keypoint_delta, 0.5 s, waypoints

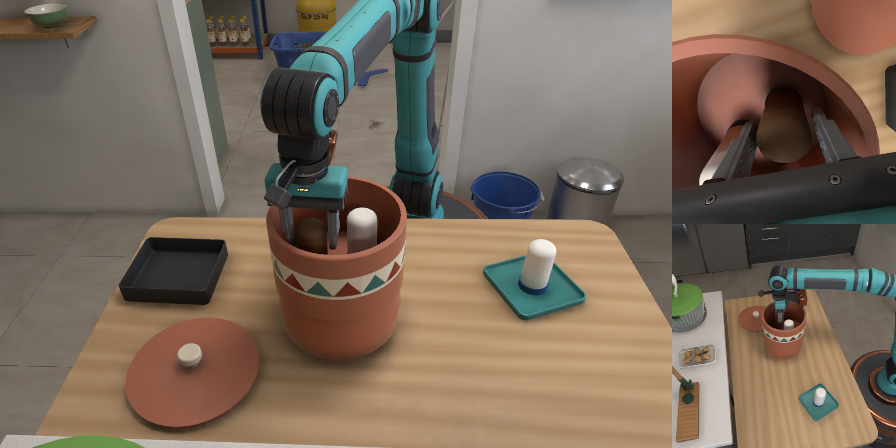R -55 505 622, 0 100 0, -99 0 16, 57. Camera 705, -2 61 79, 100 3 0

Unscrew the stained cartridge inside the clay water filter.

R500500500480499506520499493
